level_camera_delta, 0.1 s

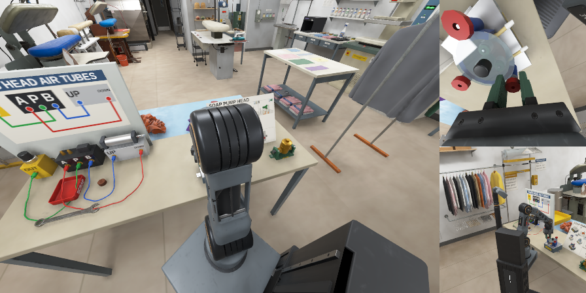R -75 541 434, 0 100 -1, -10 -1 -99, 26. Base. Head -48 45. Camera 665, 0 71 70, 100 0 0

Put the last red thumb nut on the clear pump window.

R498499501500557500489 B500500500 E501500
